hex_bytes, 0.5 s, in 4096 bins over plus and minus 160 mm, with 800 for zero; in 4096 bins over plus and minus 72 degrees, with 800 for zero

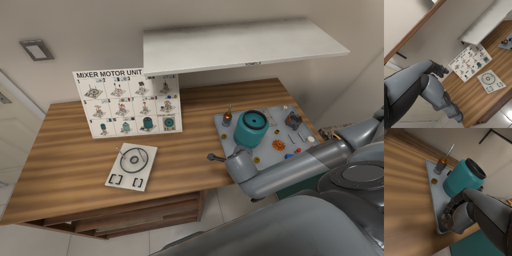R 171 645 302, 0 100 0, 50 0 86, 11, tips 16 33 123, 25 61 124, 6 61 124, -14 42 57. L -424 101 136, -1 100 0, -1 0 -100, 96, tips 17 13 122, 29 -106 123, 6 -107 125, -18 -107 121. Base. Head -20 54. Camera 1588, 0 80 59, 100 0 0

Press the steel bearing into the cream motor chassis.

C735926687E38066A4FEE8137F77FF800800800800800800800800800800800800800800800000800800800800800800800800800800800800800800800800800
